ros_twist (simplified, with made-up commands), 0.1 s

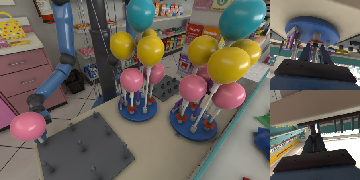R 622 -415 815, 96 16 -23, -17 99 0, 16. L 474 61 838, 71 26 -65, -35 94 0, 34. Base. Camera 1042 -146 1314, -73 30 -62, 37 93 1

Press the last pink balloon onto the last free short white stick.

right_twist: {linear: {x: -0.001, y: 0.009, z: 0.088}, angular: {x: 0.00, y: 0.00, z: 0.00}}
right_gripper: {position: 0.000}
left_twist: {linear: {x: -0.071, y: -0.022, z: 0.038}, angular: {x: 0.00, y: 0.00, z: 0.00}}
left_gripper: {position: 0.038}
cmd_vel: {linear: {x: 0.000, y: 0.000}, angular: {z: 0.00}}
